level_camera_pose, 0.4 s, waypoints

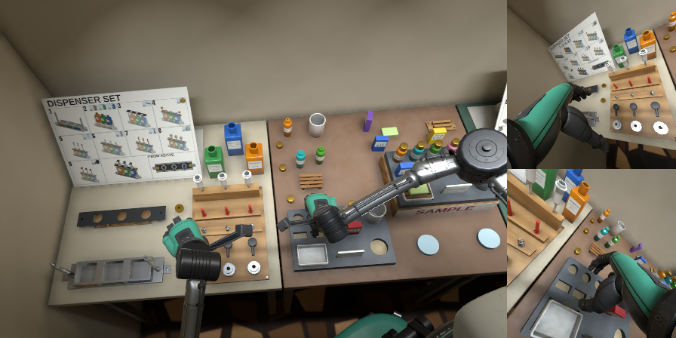R 107 967 389, 2 100 -7, -5 7 100, 62, tips 15 8 125, 24 85 125, 6 85 125, -10 40 65, -21 40 59. L -174 814 271, -1 100 0, 53 1 -85, 96, tips 15 12 123, 21 -106 124, 4 -106 125, -13 -107 122, -28 -104 102. Base. Camera 1056, -5 87 50, 100 6 0
R527742347502600493495507600062t500500500i500500500m500500500r500500500l500500500 L457704318499600500553501415096t500500500i500500500m500500500r500500500l500500500 B500500500

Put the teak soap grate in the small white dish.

R529745383500600499498501600062i500499500r500499500l500499501
